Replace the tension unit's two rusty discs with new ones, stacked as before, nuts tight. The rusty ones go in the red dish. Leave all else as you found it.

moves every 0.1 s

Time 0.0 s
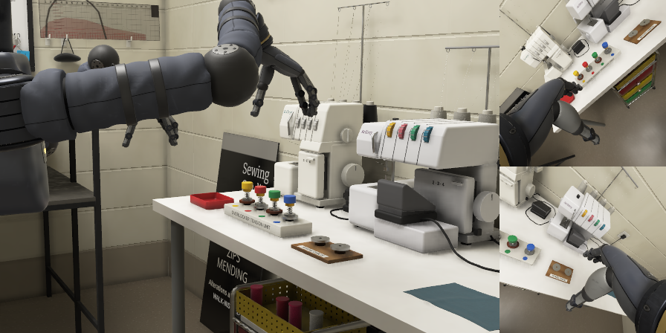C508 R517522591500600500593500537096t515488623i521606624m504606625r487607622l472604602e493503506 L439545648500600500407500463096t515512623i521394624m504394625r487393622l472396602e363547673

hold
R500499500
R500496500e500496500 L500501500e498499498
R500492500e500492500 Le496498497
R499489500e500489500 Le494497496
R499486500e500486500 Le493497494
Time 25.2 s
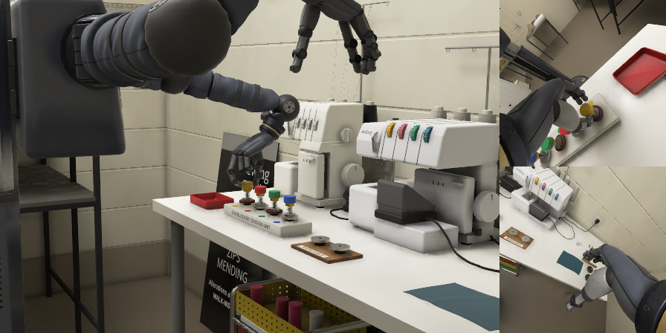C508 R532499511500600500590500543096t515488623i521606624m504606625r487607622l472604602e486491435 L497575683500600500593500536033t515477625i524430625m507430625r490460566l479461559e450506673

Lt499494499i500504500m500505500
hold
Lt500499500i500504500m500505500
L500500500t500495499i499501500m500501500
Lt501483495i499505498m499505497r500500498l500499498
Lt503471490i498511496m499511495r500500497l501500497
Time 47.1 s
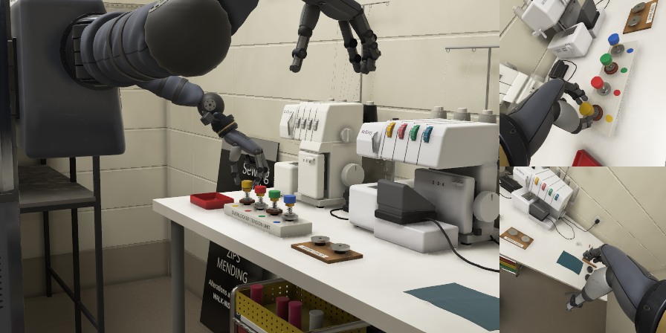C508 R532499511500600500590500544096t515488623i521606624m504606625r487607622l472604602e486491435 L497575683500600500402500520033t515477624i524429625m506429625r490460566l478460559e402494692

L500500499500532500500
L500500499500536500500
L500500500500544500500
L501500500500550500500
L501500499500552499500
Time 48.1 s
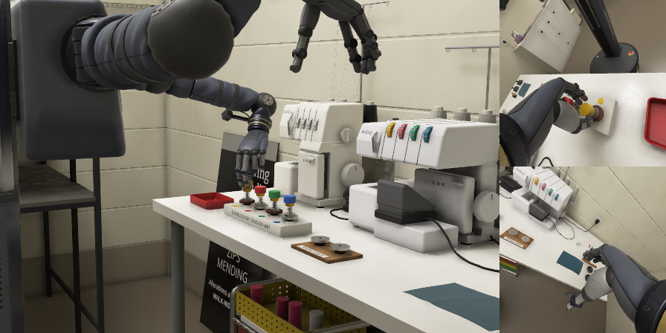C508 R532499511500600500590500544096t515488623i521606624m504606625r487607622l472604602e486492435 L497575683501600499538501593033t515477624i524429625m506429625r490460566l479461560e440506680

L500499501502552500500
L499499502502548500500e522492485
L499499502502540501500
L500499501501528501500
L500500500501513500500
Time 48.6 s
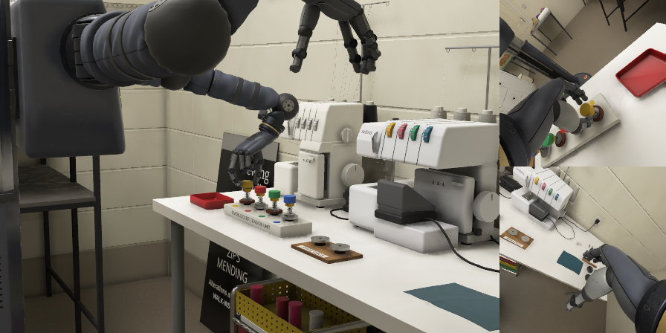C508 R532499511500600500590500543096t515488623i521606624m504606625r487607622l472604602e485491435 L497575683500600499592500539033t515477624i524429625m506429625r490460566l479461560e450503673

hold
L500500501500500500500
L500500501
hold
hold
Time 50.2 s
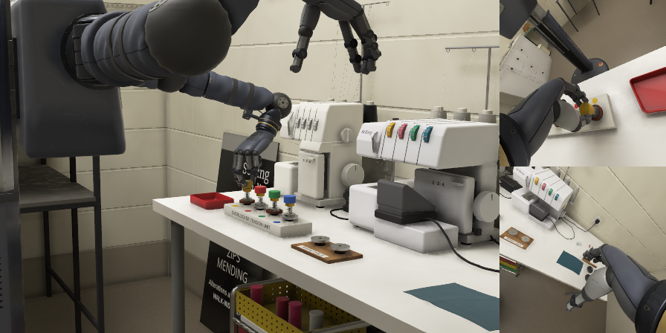C508 R532499511500600500590500544096t515488623i521606624m504606625r487607622l472604602e486491435 L497575683500600501562499579022t514472624i523435625m505436625r490460560l479461555e447505675

L499500499499448500500t502481494i499508498m500508497l500500498
L499500499499447500500t502484495i499506498m501507497r500499497l500499498e457500525
L499500500500447500500t502486496i499505499m501506498l500499498
L499500500500447500500t502487497m500505498
L499500500499446499500t502486497m500507498r499499499l500499499e445493519
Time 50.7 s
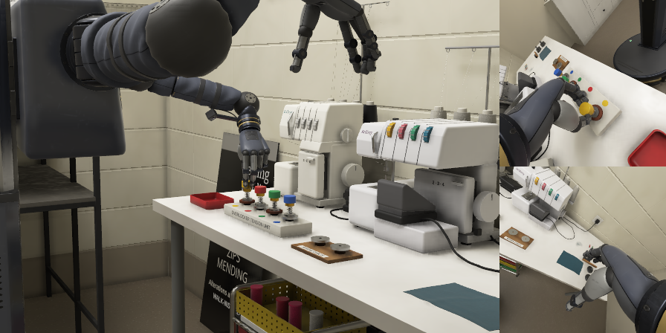C508 R532499511500600500590500544096t515488623i521606624m504606625r487607622l472604602e486491435 L497575683499600501470499595023t514472624i524434625m506435625r490459557l479460552e424504687

L499500500499447499500t503484495i499507498m500508497
L499500499500448499500r500499499l500499499
L499499499500452499500t503485496r500498499e465484507
L499499499500461499500t503484496m499508497
L499500499500469499500t503481495i499508498m499510497
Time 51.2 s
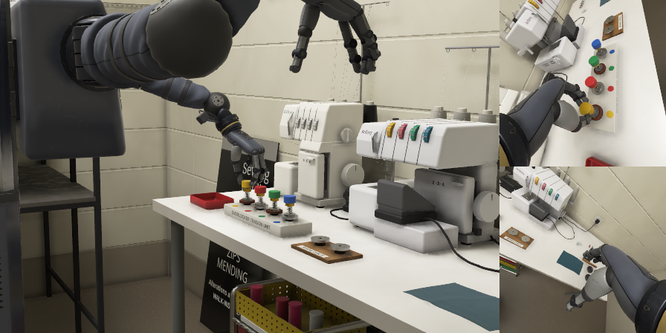C508 R532499511500600500590500544096t515488623i521606624m504606625r487607622l472604602e486492435 L497575683500600500411499546022t514472624i524434625m506435625r490457556l478458551e404497692

L500500499500472500500
L500500499500473500500t503482495m500509497e497485500
L500500499500474500500t502484495
L500500499500474500500t502485496i499507498m500507497e496502501
Re501502501 L500500499500474500500t502487496i499506498e493513500
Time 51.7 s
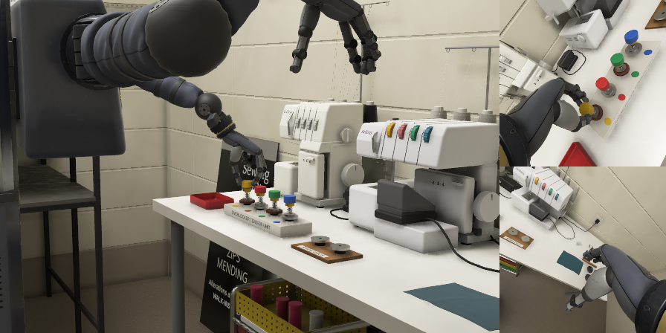C508 R532499511500600500590500543096t515488623i521606624m504606625r487607622l472604602e486491435 L497575683499600500400499498022t514472624i524435625m506435625r490457556l478458551e401493692

L500500499500471500500t503488497i499505499m500506498e496517499
L500500499500464500500
L500500500500458500500t502485495i499507498m500508497
L500499500500453500500t501485496
L501500500500449500500
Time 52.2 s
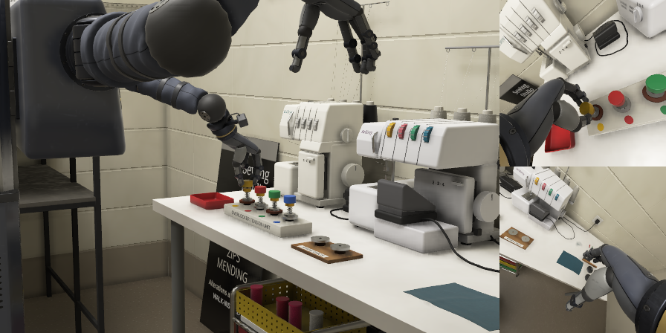C508 R532499511500600500590500544096t515488623i521606624m504606625r487607622l472604602e486491435 L497575683500600499431500428022t516472624i524434625m506435625r490457556l478458551e405500691

L501500500500447500500t501483495i498508498e541509493
L500500500501448500500t501482495m499508497
L500499499501455501500
L500500499500464501500e533506489
L500499500500478501500
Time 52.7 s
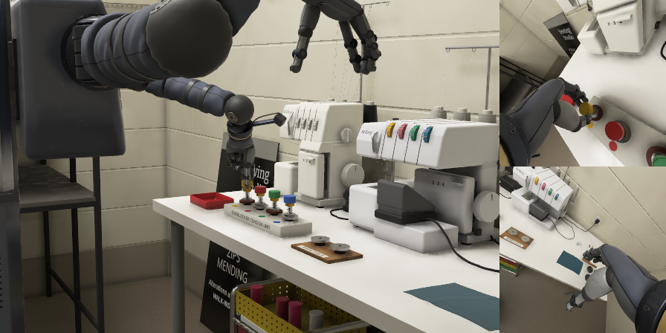C508 R532499511500600500590500543096t515488623i521606624m504606625r487607622l472604602e486491435 L497575683501600500503500400022t515472624i523435625m505435625r490457556l478458551e424505687

L500497500
L499496500
L499495500t502484495i499507498
Lt501489498i500505499m501505499
hold
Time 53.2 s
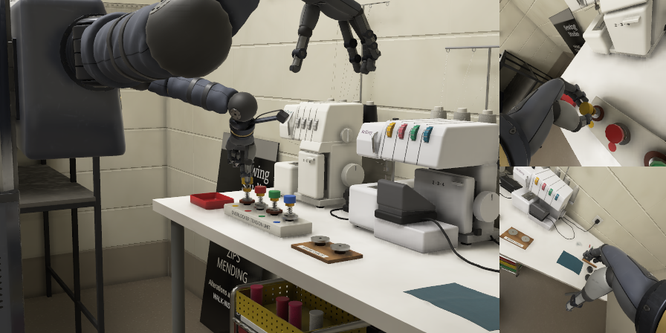C508 R532499511500600500590500544096t515488623i521606624m504606625r487607622l472604602e486491435 L497573683501600500506500400023t515472624i524434625m506435625r490457556l478458551e426504687

Lt500489497
Lt500490497i499504498m500505498
L500500500t500491497
L500498500t500490497
L500495500t500489497
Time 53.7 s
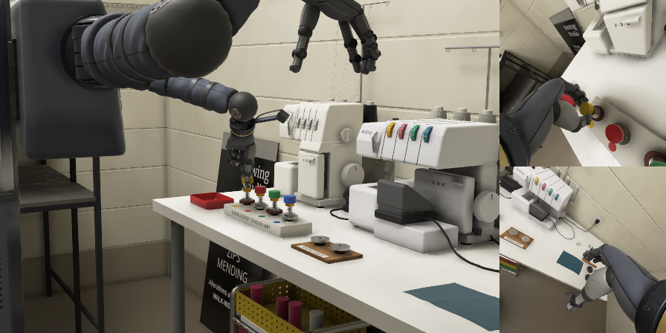C508 R532499511500600500590500544096t515488623i521606624m504606625r487607622l472604602e486491435 L497572683500600500506500400023t515472624i524434624m506435625r490457556l478458551e426504687

L499491497500503500500
L497489494500506500500
L494494489500511500500
L493500484500516500500
L492504482500518500500
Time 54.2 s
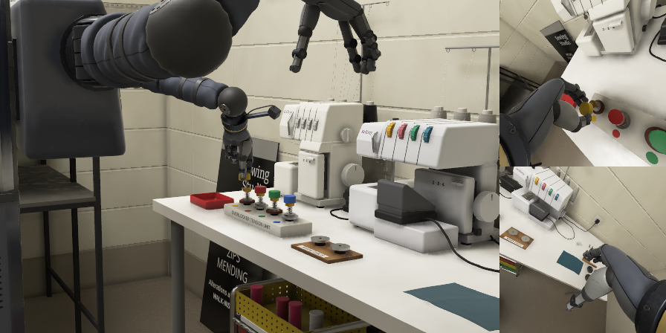C508 R532499511500600500590500544096t515488623i521606624m504606625r487607622l472604602e486491435 L495570677500600500487500401023t515472624i524434624m506435625r490457556l478458551e422502688

L492505482500519500500
L492505482499519500500e488498503
L492505482499519500500e488497503
L492505482500519500500
L492506482500519500500
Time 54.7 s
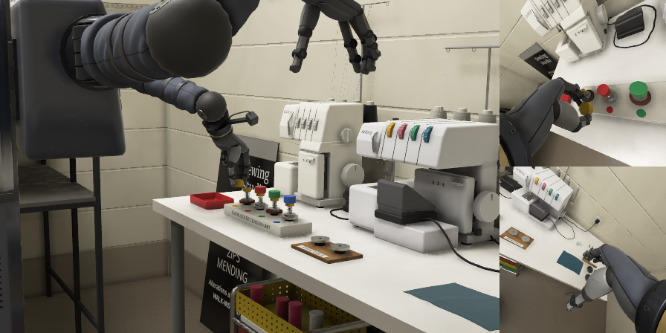C508 R532499511500600500590500544096t515488623i521606624m504606625r487607622l472604602e486491435 L491572667500600500453500412023t515472624i524434624m506435625r490457556l478458551e415502690

L492505482500518500500
L492505482500518500500
L492506482500519500500
L492506482499519500500
L492509483499519500500e490499501
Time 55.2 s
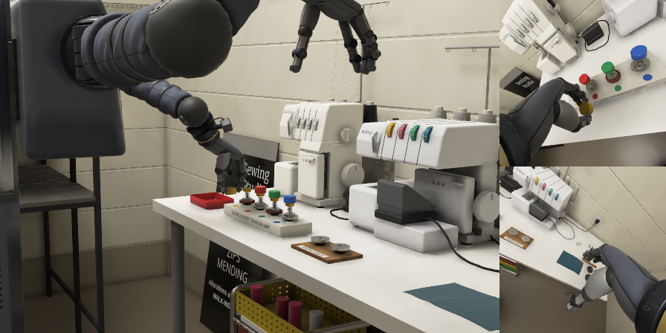C508 R532499511500600500590500544096t515488623i521606624m504606625r487607622l472604602e486491435 L487576658500600500425500433023t515472624i524434624m506435625r490457556l478458551e409503691

L493514483500518500500
L494523486500514500500
L496531491500510500500
L498530496
L499525498
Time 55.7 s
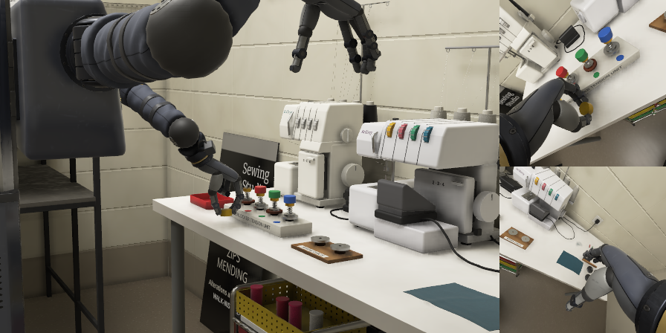C508 R532499511500600500590500544096t515488623i521606624m504606625r487607622l472604602e486491435 L484589652500600500414500449023t515472624i524434624m506435625r490457556l478458551e408507690

L500519499
L500513500
L500508501
L500505500
hold
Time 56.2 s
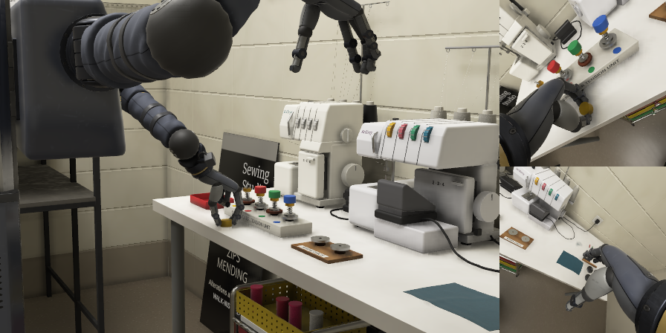C508 R532499511500600500590500544096t515488623i521606624m504606625r487607622l472604602e486491435 L484595652500600500414500449023t515472624i524434624m506435625r490457556l478458551e409511690

hold
Lt500492498i500504499
Lt500497500i500501500m500502500
Lt500501500i500499500m500499500
Lt500502500i500498500m500498500
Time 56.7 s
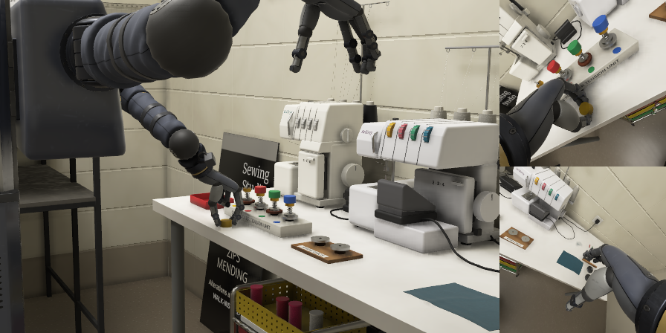C508 R532499511500600500590500544096t515488623i521606624m504606625r487607622l472604602e486491435 L484595652500600500414500449025t515473624i524433625m506434625r490457556l478458551e409511689

Lt500503500i500497500m500497500
Lt500503500i500496500m500496500
Lt500503500m500496500r500501501l500501501
Lm500497500r500501502
Lt500502500i500499501m500498500r500502506l500501504
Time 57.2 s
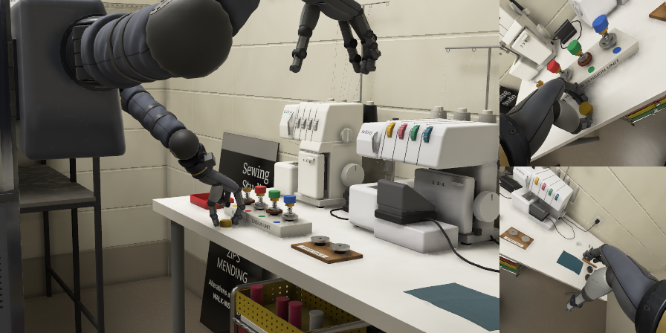C508 R532499511500600500590500543096t515488623i521606624m504606625r487607622l472604602e486491435 L484595652500600500414500449034t514477624i524429625m506428625r490458557l478459552e409511689

L500496500r500501504e501495501
L500492500l501501506
L500485500r500502503l501500503
L500480500r500502503l500500503
L499481500r500501503l500500502
